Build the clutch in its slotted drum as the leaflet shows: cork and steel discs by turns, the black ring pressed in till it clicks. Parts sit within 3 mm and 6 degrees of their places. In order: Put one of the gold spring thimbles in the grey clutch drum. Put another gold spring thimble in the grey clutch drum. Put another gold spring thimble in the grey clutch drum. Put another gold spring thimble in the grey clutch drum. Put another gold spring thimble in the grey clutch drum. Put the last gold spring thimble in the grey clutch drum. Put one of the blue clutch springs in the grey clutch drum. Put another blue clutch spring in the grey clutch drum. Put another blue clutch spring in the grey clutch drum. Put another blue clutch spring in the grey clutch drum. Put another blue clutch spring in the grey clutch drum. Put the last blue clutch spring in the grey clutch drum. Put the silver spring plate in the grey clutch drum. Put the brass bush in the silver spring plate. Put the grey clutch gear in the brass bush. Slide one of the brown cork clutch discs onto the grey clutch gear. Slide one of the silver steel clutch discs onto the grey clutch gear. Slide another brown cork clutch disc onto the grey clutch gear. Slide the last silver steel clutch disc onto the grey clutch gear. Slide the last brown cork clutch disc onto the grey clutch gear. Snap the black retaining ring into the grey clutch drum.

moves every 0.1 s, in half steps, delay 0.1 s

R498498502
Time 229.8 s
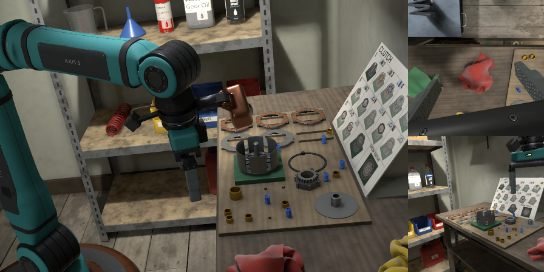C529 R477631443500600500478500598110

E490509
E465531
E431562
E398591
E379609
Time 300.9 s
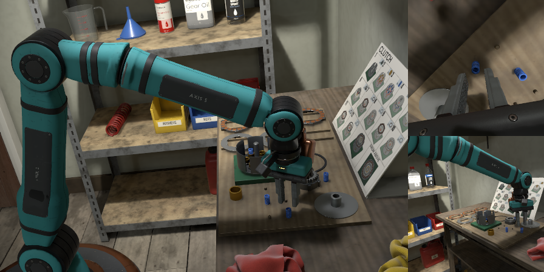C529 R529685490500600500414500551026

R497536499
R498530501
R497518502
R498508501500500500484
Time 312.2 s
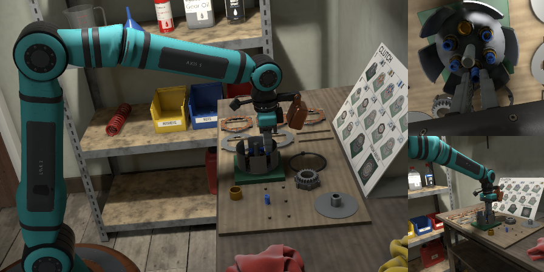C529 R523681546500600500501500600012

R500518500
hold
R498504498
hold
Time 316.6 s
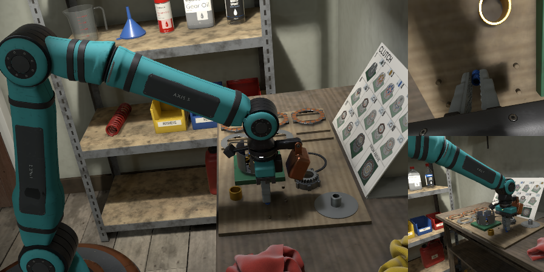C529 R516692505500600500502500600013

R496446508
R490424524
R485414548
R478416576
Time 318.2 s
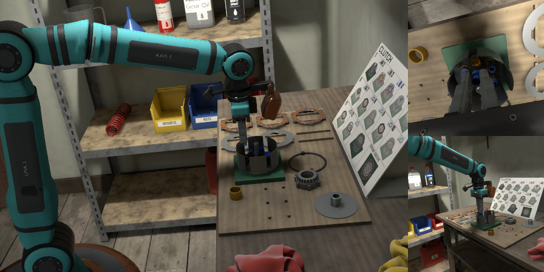C529 R506670546500600500502500600013

hold
hold
R500498498
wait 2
R498526498
R498552498
R498566498
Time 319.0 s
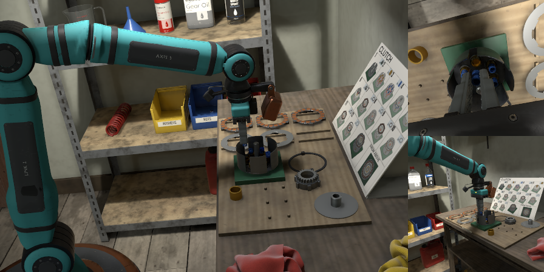C529 R506673546500600500502500600013

R498556500
R498540500500500498500
R498528500
R498522500
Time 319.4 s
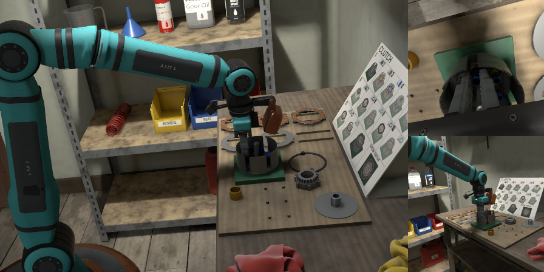C529 R506681546500600500502500600013

R498518500
hold
hold
hold
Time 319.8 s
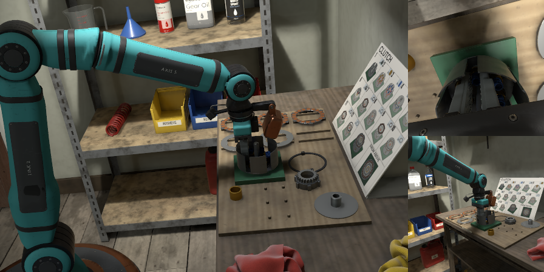C529 R506684546500600500502500600013

R498500500500500500505
hold
hold
hold
R498494498
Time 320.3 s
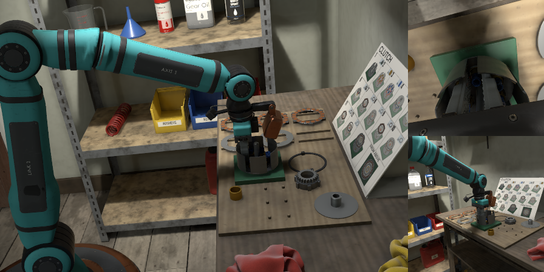C529 R506684546500600500502500600018

R498476498
R500454498
R510428490500498500500
R526416475
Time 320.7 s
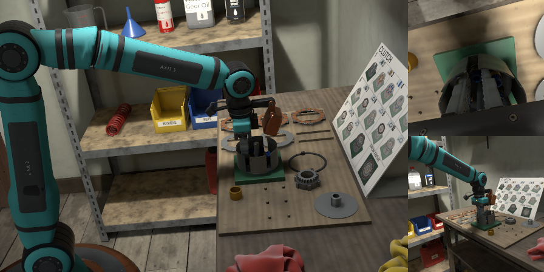C529 R506679546500600500502500600018

R553430447500496500500
R579458423500494500500
R599492407500492500500
R606514400500490500522
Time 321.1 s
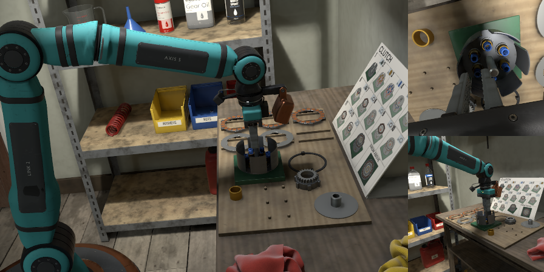C529 R515670537500600500499500600018

R605524399500490500500
R605530399500490500500
R604536400498490500500
R604540402498490498500
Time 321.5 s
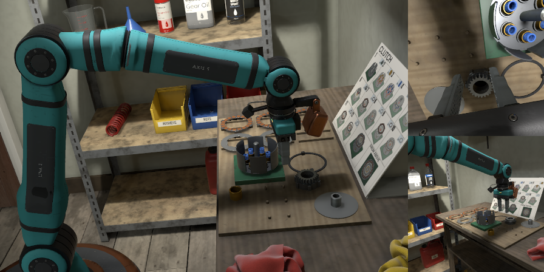C529 R535675518499600501493499600040

R603540403498492498500
R600538406500492498500
R589532416
R572524431
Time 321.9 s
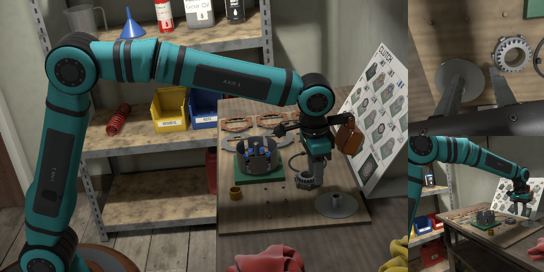C529 R553682503500600501488499599040

R546514455498498498500
R527506473
R511500489
hold
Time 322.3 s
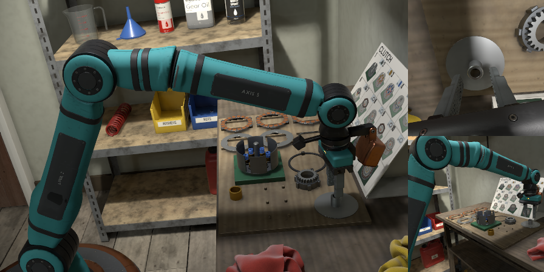C529 R559684496500600500487500599040

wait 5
R498496504
hold
hold
hold
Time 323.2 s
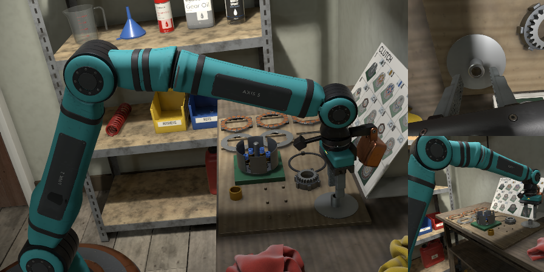C529 R559684496501600500487500599040

hold
R498520502
R498540502
R498550502
R498542500
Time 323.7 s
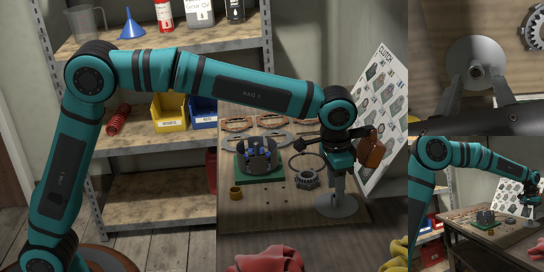C529 R559688496500600500487500599040

R498522500
R498510500500500500479
hold
hold
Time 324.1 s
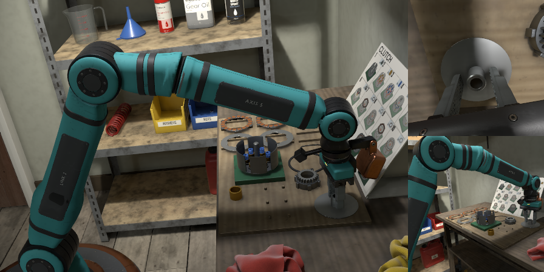C529 R559693496500600500487500599036

hold
R498494502
R496476503
R491456509
R474430529
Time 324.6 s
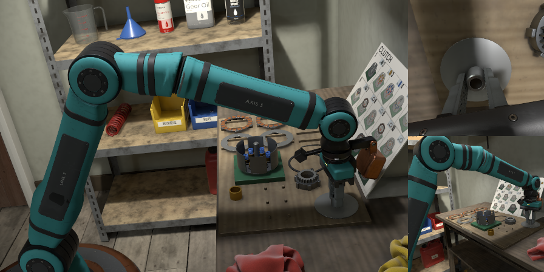C529 R559692496500600500487500599025

R455416551
R432416576
R416420592
R406432601
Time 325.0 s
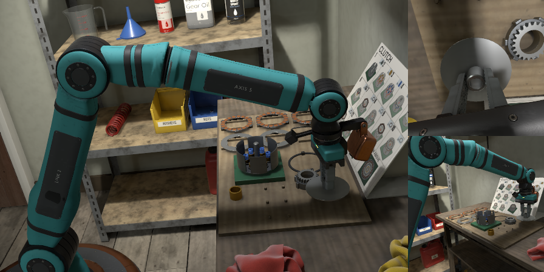C529 R553681503500600500487500599025

R402442608
R399452610
R397458612
R397468614
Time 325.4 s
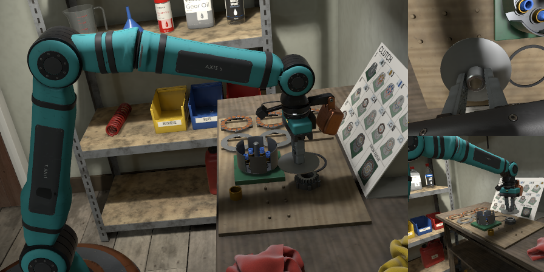C529 R536670523501600500487500599025

R399476612
R411486600
R427492579
R451498554
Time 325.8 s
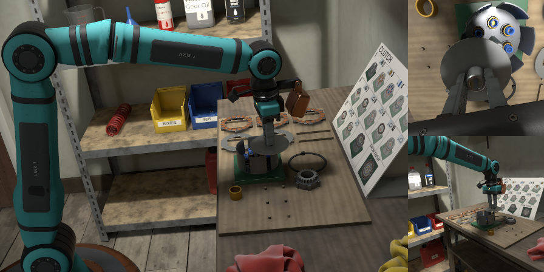C529 R520667540501600500487500599025

R470500532
R484500514
hold
hold
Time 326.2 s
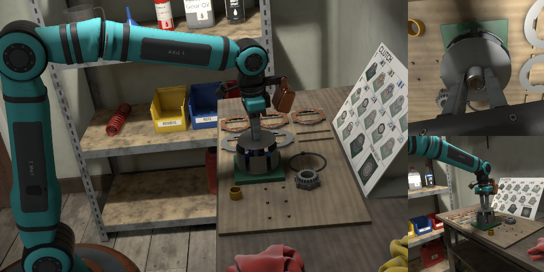C529 R515667546500600500487500599025

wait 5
R500496498
hold
hold
R498496500
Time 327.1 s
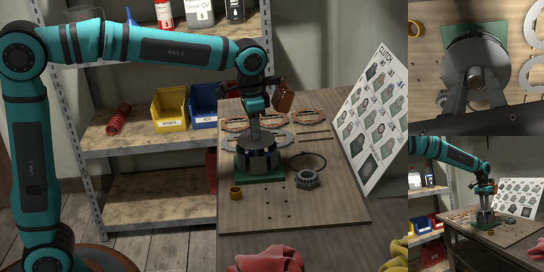C529 R515667546500600500487500599025

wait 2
R498504500
R498512500
R498520500
R498520500
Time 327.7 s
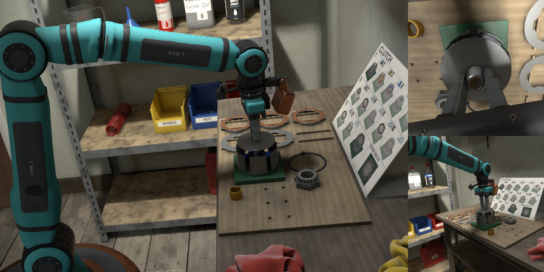C529 R515669546500600500487500599025

R498524500
R498526500
R498530500
R498532500
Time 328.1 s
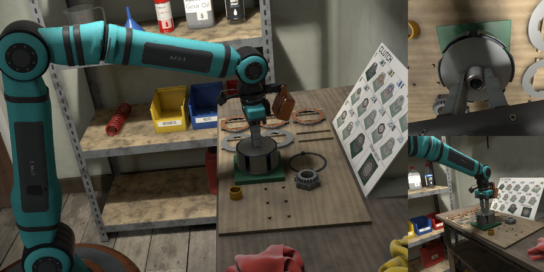C529 R514673546500600500487500599025

R498528500
R498522500
hold
hold
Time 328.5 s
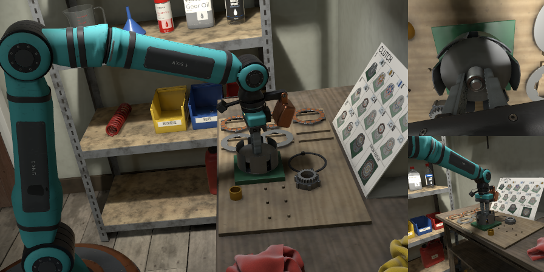C529 R514679546500600500487500599025

hold
hold
R500500500500500500510
R500500500500500500509
R498496500500500500510
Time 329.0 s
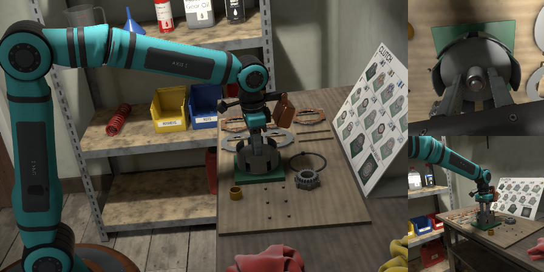C529 R515679546500600500487500599034

R496476498
R493454493
R483434474
R468430448
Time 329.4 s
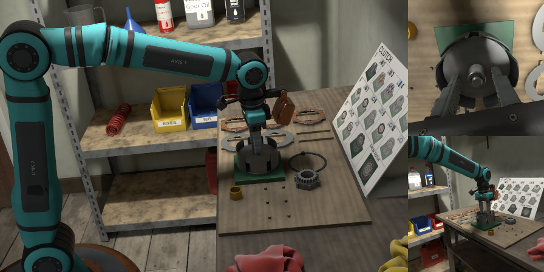C529 R514673545500600500487500599045

R450458415
R435496391
R432542384
R434568389
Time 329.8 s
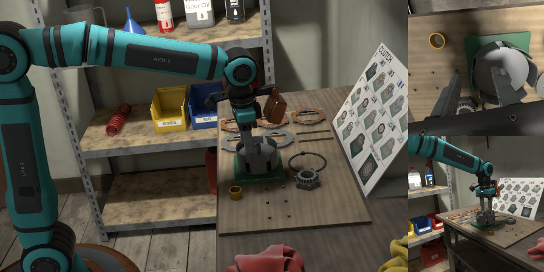C529 R505670529500600501487499599045

R445576410
R458572434
R475552461
R486534480
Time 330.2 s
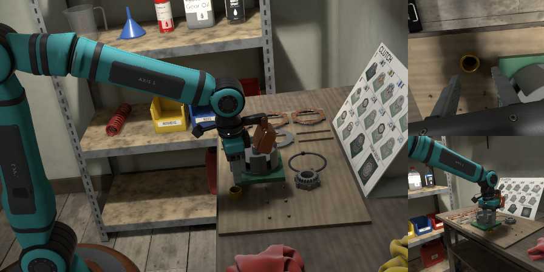C529 R497683516500600501487499599045

R495516493
hold
hold
R498498500
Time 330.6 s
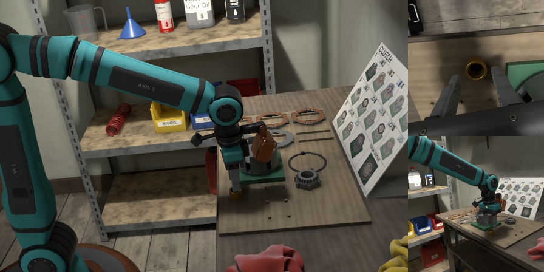C529 R497685515500600500487500599045

R498498500
hold
R498510500
R498530500
R498544500
R498544500
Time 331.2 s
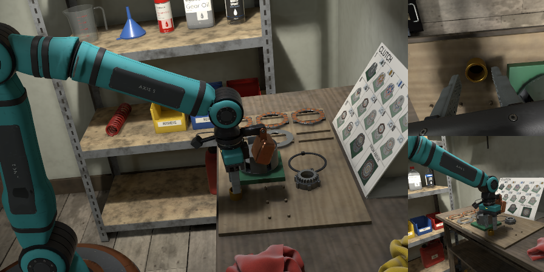C529 R497689515500600500487500599045

R498532500
R498518500
R498508502500500500483
hold
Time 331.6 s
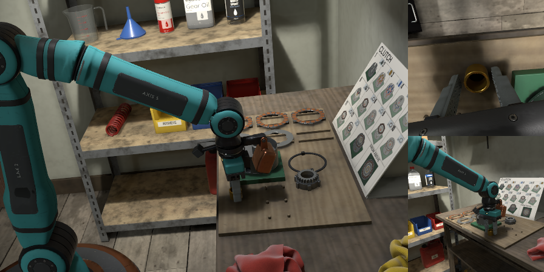C529 R497693515500600500487500599045

hold
hold
R498486500
R500466500
R503438508
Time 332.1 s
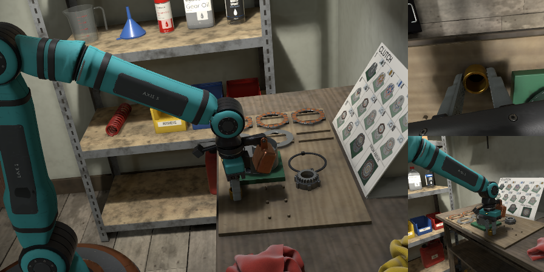C529 R497693515500600500487500599033

R511410522
R524396545
R540394570
R555408594
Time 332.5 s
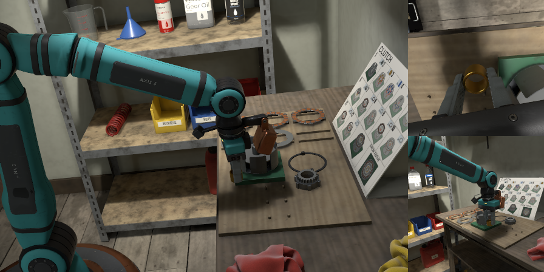C529 R500677521500600500487500599033

R564428613
R564454613
R556478602
R541492576
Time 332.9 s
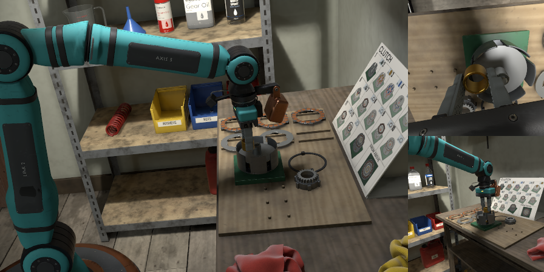C529 R511667539500600500487500599033

R524500547
R513500524
R505500511
hold
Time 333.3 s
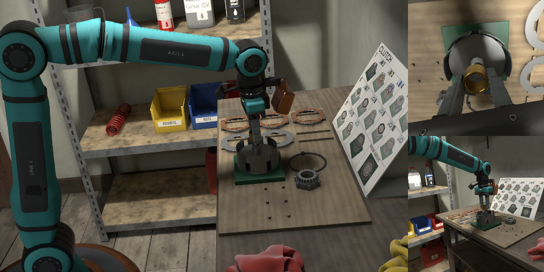C529 R514668546500600500487500599033

hold
hold
R498512498
R498526498
R498534500
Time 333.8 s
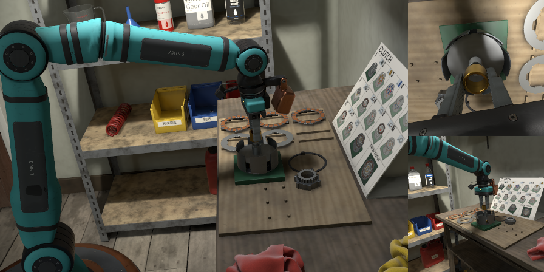C529 R515669546500600500487500599033

R498532500
R498530500
R498532500
R498530500
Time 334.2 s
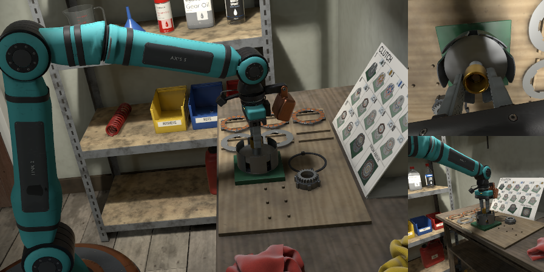C529 R514675546500600500487500599033

R498524500
R498514500
hold
hold
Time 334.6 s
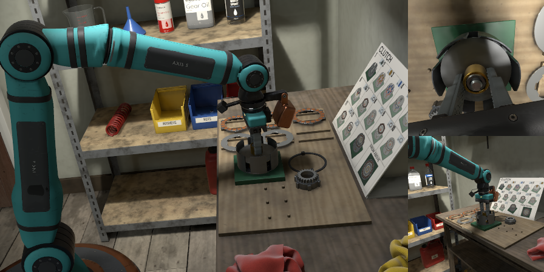C529 R514679546500600500487500599033

hold
R500500500500500500510
R500500500500500500508
hold
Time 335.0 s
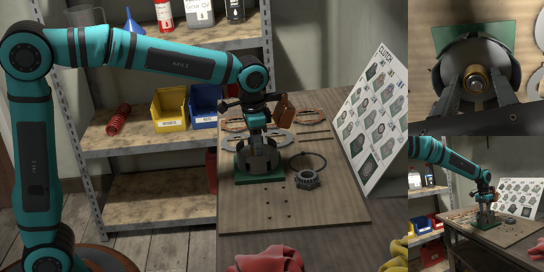C529 R515679546500600500487500599041

R498496500
R498484500500500500529
R498466500
R514450488500502500500
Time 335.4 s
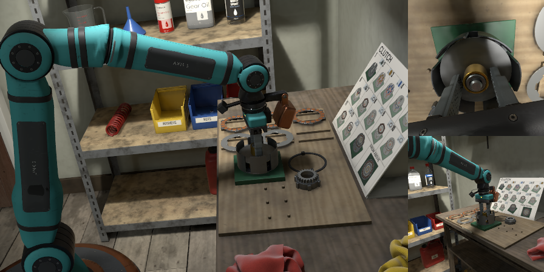C529 R515677546500600500487500599064

R538444469500506500500
R572460445500512500500
R597488427500518500500
R611518417500520500500
